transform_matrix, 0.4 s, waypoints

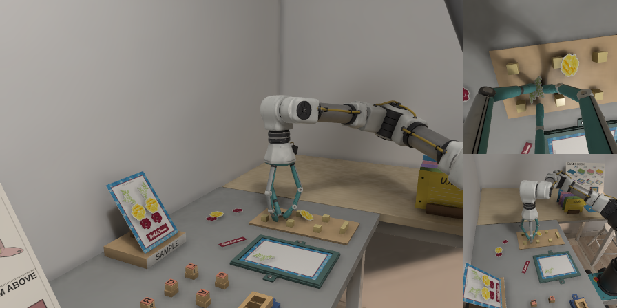R 643 -132 23, -8 6 -100, -84 53 10, 23, tips 0 -14 199, 7 5 200, -27 16 200. Base. Camera 164 818 464, 55 -80 -24, -83 -56 -1
matrix: -0.535 -0.841 -0.082 0.643 -0.845 0.533 0.056 -0.132 -0.003 0.100 -0.995 0.023; gripper: 0.023; thumb: 0.000 -0.014 0.199; index: 0.007 0.005 0.200; middle: -0.027 0.016 0.200
base: 0.000 0.000 0.000

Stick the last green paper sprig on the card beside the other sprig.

matrix: -0.535 -0.841 -0.083 0.643 -0.845 0.533 0.056 -0.132 -0.003 0.100 -0.995 0.019; index: 0.008 0.003 0.199
